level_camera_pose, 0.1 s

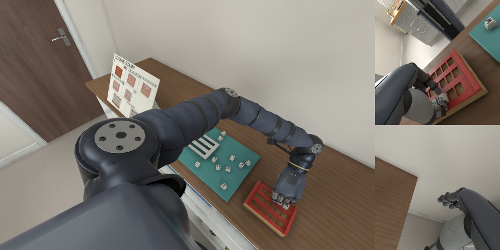R 475 181 -24, 0 100 0, 86 0 52, 96, tips 15 -12 123, 21 106 124, 4 106 125, -13 107 122, -28 104 102. L 328 602 198, 11 98 -14, 67 3 74, 10, tips 15 -29 124, 15 -64 126, 7 -45 64, -10 -43 56, -22 -42 52. Base. Head 59 47. Camera 651, 0 73 68, 100 0 0
R619545244500600500586500552096t500500500i500500500m500500500r500500500l500500500 L582650299511598486567503574010t500500500i500500500m500500500r500500500l500500500 B500500500 E500500

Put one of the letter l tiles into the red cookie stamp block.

L582650299511598486567503574011i500499500m500501507r500502507l501502505
